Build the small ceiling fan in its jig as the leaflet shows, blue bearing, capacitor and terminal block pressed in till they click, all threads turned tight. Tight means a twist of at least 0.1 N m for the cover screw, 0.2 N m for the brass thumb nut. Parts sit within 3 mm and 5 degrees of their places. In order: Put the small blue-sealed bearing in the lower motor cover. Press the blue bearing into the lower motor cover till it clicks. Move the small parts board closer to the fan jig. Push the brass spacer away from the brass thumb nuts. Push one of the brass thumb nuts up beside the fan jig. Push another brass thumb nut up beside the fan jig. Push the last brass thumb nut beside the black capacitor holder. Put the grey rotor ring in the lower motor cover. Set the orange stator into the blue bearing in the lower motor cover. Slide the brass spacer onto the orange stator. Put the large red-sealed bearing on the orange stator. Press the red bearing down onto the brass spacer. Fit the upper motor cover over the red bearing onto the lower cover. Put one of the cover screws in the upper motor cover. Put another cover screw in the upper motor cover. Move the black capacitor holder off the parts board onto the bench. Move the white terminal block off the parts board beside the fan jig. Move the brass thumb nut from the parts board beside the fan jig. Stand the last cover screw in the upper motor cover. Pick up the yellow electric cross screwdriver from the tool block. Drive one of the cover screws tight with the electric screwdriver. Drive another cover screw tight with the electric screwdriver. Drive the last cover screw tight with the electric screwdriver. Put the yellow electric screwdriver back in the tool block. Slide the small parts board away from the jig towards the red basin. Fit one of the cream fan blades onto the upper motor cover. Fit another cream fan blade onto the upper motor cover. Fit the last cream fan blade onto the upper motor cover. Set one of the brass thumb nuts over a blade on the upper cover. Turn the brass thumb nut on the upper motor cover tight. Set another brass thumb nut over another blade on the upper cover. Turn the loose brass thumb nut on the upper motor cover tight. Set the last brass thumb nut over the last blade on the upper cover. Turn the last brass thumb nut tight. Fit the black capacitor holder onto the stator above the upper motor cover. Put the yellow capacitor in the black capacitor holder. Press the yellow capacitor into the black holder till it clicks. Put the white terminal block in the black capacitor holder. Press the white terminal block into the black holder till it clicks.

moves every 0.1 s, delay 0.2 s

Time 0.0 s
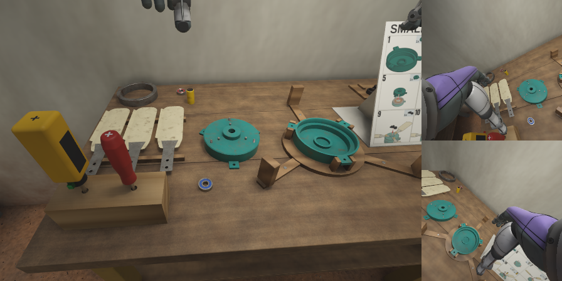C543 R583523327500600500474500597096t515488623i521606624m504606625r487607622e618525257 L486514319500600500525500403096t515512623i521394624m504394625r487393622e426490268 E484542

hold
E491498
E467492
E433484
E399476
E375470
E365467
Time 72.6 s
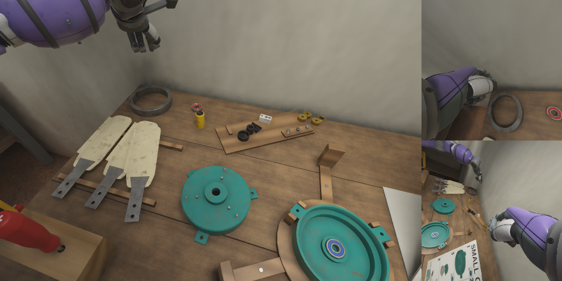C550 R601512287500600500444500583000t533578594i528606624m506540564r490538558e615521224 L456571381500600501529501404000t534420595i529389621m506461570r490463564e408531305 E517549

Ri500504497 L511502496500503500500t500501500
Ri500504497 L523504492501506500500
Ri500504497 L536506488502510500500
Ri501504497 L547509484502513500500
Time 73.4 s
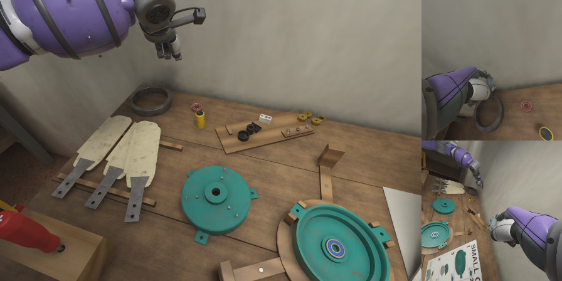C550 R601512287500600500444500583000t533578594i528606624m506540564r490538558e615521224 L476574374501600504511504401000t533422594i529390622m506460564r490462559e414533308 E517549

Ri500504497 L553509482502515499500
Ri500504497 L553510482502514499500e527504509
Ri501504497 L553510482502514500500
Ri501504497 L552509482502514500500
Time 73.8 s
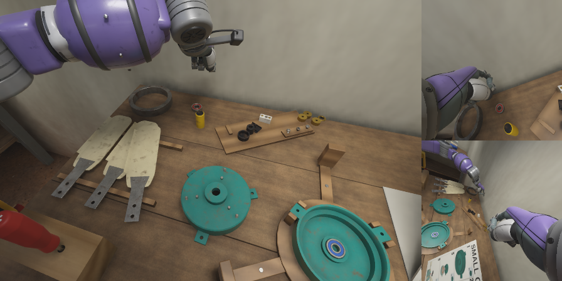C550 R601512287500600500444500583000t533578594i528606624m506540564r490538558e615521224 L497578366502600507489507401000t533422594i529390622m506460564r490462559e423535311 E517549

Ri501504497 L552510482502514500500
Ri500504497 L553511483502513499500e534506505
Ri500504497 L554512485502511499500e539504504
Ri500504497 L553512487502508499500
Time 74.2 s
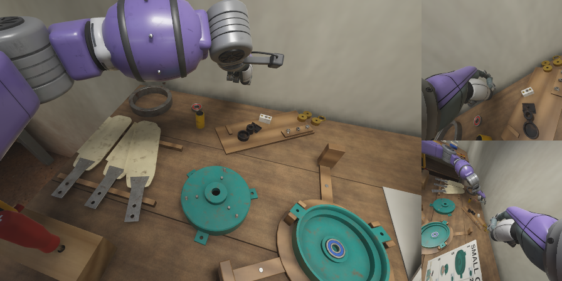C550 R601512287500600500444500583000t533578594i528606624m506540564r490538558e615521224 L519582358503600509470510405000t533422594i529390622m506460564r490462559e436537314 E517549

Ri501504498 L552513488501506500500
L552515490501504500500
L554516491e552507492
L553517493
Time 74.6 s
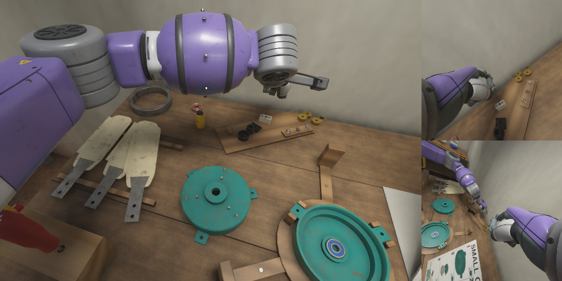C550 R601512287500600500444500583000t533578594i528606624m506540564r490538558e614521224 L541587352505599511458512410000t533422594i529390622m506460564r490462559e453540315 E517549

L550516494
L545518495
L533519498
L520520502
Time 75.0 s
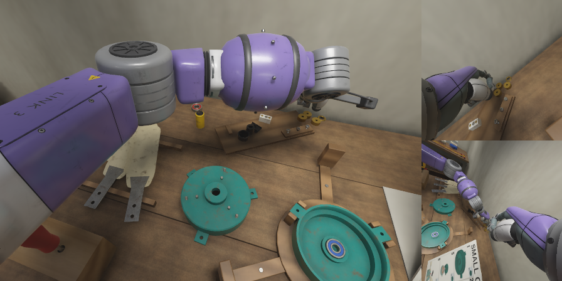C550 R601512287500600500444500583000t533578594i528606624m506540564r490538558e614521224 L563594349505599511456512411000t533422594i529390622m506460564r490462559e475544309 E517549

L509520505
L504517505
L501510502
hold
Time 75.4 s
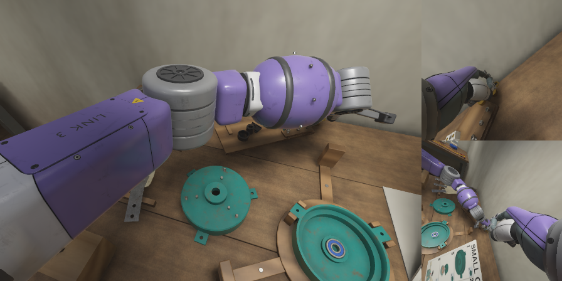C550 R601512287500600500444500583000t533578594i528606624m506540564r490538558e614521224 L573602349505599511456512411000t533422594i529390622m506460564r490462559e487548302 E517549

hold
hold
hold
hold
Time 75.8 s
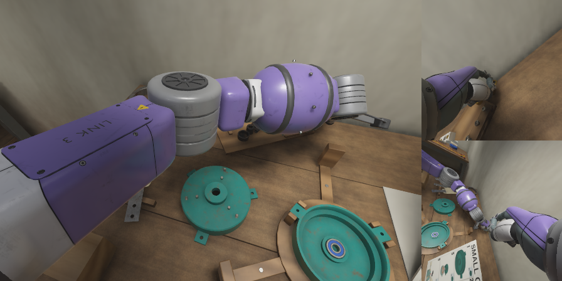C550 R601512287500600500444500583000t533578594i528606624m506540564r490538558e614521224 L574605349505599511456512411000t533422594i529390622m506460564r490462559e488549302 E517549

hold
L500504500
L500509500
L500510500
L500508500
L501505500
L501504500
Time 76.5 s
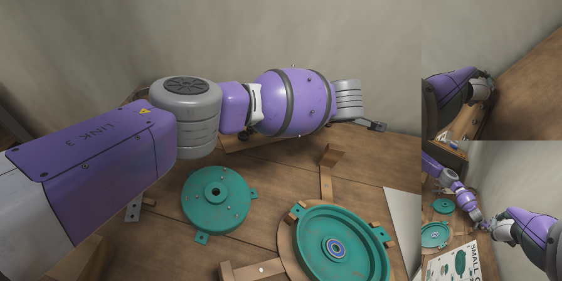C550 R601512287500600500444500583000t533578594i528606624m506540564r490538558e614521224 L574608349505599511457512411000t533422594i529390622m506460564r490462559e488551301 E517549

L501503498
L501502496e499497500
L501501493
L501500493500501500500
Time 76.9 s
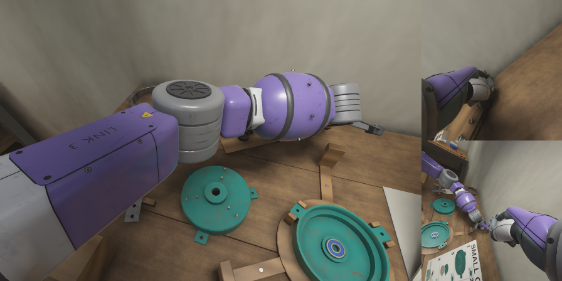C550 R601512287500600500444500583000t533578594i528606624m506540564r490538558e614521224 L574609349505599511457512411000t533422594i529390622m506460564r490462559e489552300 E517549

L501500493499503500500
L500499494499505500500
L499499493499507501500
L498499491498510501500
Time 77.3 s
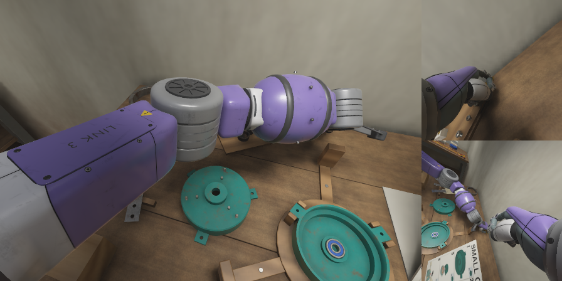C550 R601512287500600500444500583000t533578594i528606624m506540564r490538558e615521224 L574610346506599511455512412000t533422594i529390621m506460564r490462559e488551301 E517549

L497499489498513501500
L497499490498516501500
L497498492498517501500
L496498493498518501500
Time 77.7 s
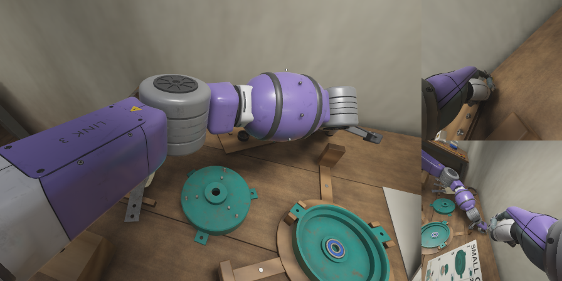C550 R601512287500600500444499583000t533578594i528606624m506540564r490538558e614521224 L574609342506600508443510418000t533422594i529390621m506460564r490462559e483551304 E517549

L496499494499518502500
L496499495499518502500e491495505
L497499495498517501500e493495504
L497499496498515501500
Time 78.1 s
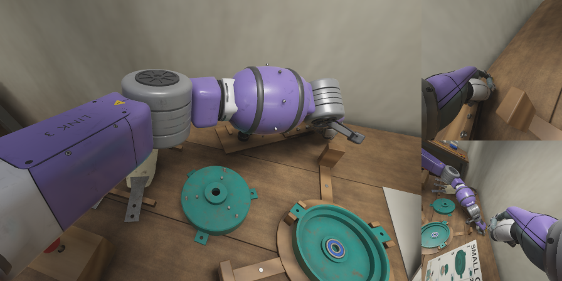C550 R601512287500600500444499583000t533578594i528606624m506540564r490538558e615521224 L572609339505600505424507435000t533422594i529390621m506460564r490462559e478551307 E517549

L497500496499512501500
L498500497500510501500
L499500499499507501500
L499499500499504501500
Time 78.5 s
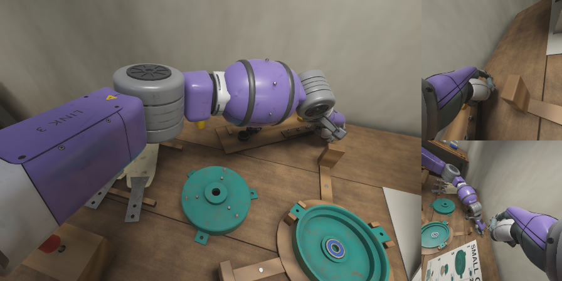C550 R601512287500600500444500583000t533578594i528606624m506540564r490538558e615521224 L571609337504600502412505453000t533422594i529390621m506460564r490462559e475550308 E517549

L499495501
L499490503
L499487504
L499487503
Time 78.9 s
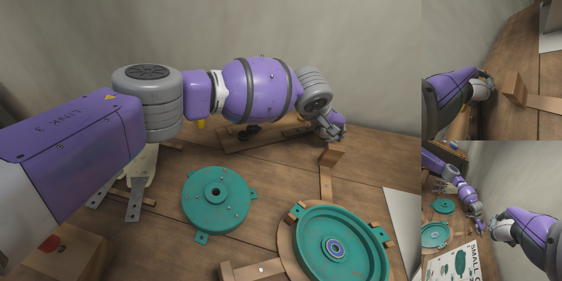C550 R601512287500600500444500583000t533578594i528606624m506540564r490538558e615521224 L570608337503600501409503460000t533422594i529390621m506460564r490462559e475550308 E517549

L500492502
L500497501
hold
hold
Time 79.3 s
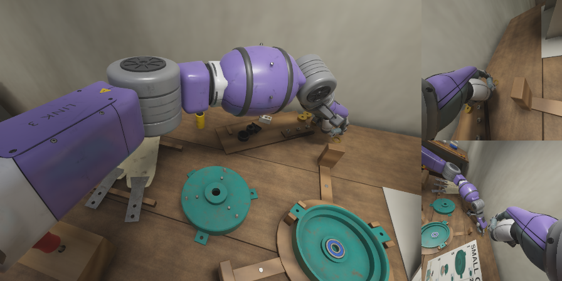C550 R601512287500600500444500583000t533578594i528606624m506540564r490538558e615521224 L570603338503600501409504460000t533422594i529390621m506460564r490462559e475547309 E517549

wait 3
R500497500 L500497500e499503499
R500490499e497499511 L501489500e500509495
R499481499501500500500e495495518 L500480500501500499500e501511490
R499475500e494486515 L500474501e504506487
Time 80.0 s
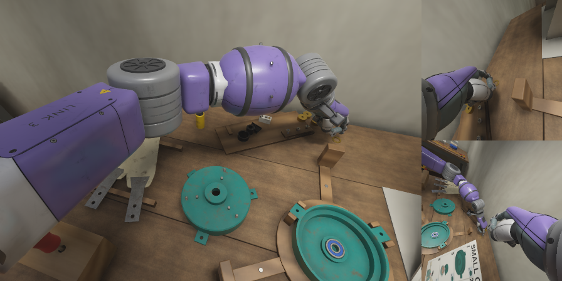C550 R601511287500600500444500583000t533578594i528606624m506540564r490538558e614521224 L570602338503600501409504460000t533422594i529390621m506460564r490462559e474548309 E517549

R500473500e496477507 L500473501e507500485
R500476500e497475501 L500477499e509496485
R501482500e499478497 L500483499e509495484
R500492501499500500500e500487496 L500493499499500501500e510500484
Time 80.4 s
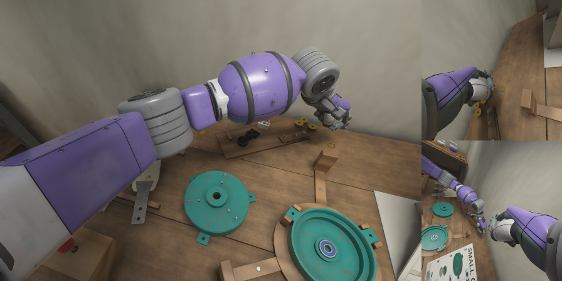C550 R602509288500600501444499583000t533578594i528606624m506540564r490538558e613525232 L571600341504600502409505459000t533422594i529390622m506460564r490462559e476559306 E517549

R501499502 L500501499e507505489
Le503505496
L500499500
R499498499
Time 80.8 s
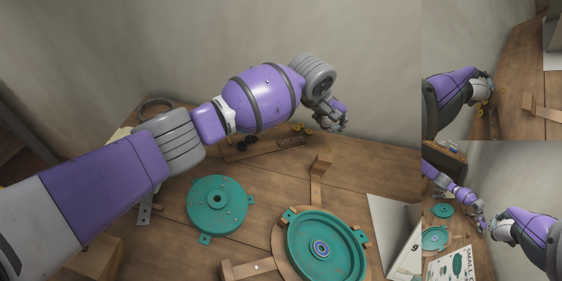C550 R603513290499600500444499583000t533578594i528606624m506540564r490538558e613525232 L571604342503600501409503459000t533422594i529390622m506460564r490462559e480565302 E517549

hold
Le498495503
Le494487509
Le492481512
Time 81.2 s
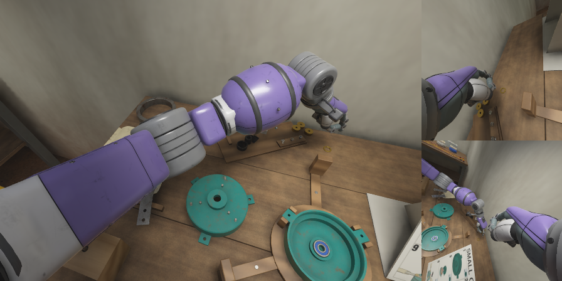C550 R602512290500600500444499583000t533578594i528606624m506540564r490538558e613525232 L571603342503600501409504460000t533422594i529390622m506460564r490462559e480565301 E517549

Le492479512
Le494478511
Le495477510
Le497476508
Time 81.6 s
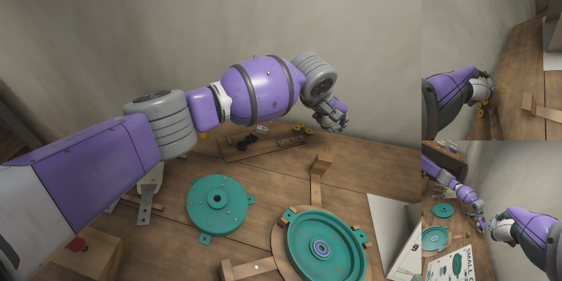C550 R602512290500600501444499583000t533578594i528606624m506540564r490538558e613525232 L571603342503600502409504460000t533422594i529390622m506460564r490462559e478559305 E517549

Le499475507
Le500476505
L500500500e502476504
Le503480502
